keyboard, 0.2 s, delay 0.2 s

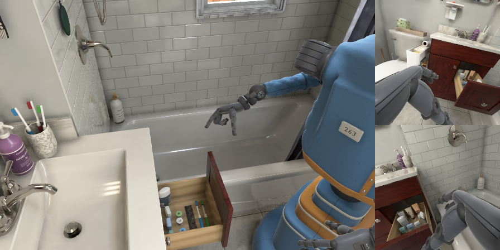R 137 744 879, -29 66 -69, -92 1 40, 71, tips 17 -13 122, 29 105 124, 6 44 75, -13 40 67. L 369 745 407, -41 68 60, 81 -3 59, 96, tips 17 13 122, 29 -106 124, 6 -107 125, -13 -40 67. Camera 1070, 0 63 77, 100 0 0

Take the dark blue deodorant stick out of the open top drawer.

R> a8 w2 i3 q1 l1 x5 thumb 0 4 1 index -1 -9 1 L> a8 w3 i1 j1 thumb 0 -4 1 index 0 4 1 middle 0 4 0
